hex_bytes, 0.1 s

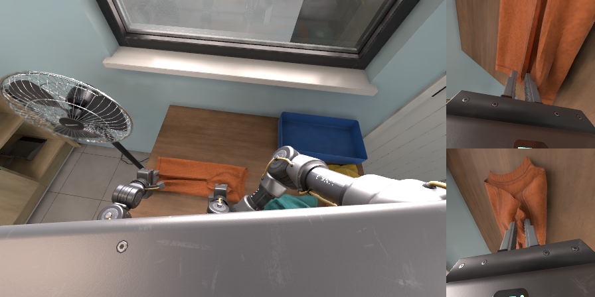R -1 764 216, 10 76 64, -4 65 -76, 17. L -304 774 285, 10 76 64, -11 65 -75, 17. Base. Camera 799, 0 88 48, 100 0 0

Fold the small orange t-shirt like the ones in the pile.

7F98007EA800800800D668037FE7E9800800800D7B800800800
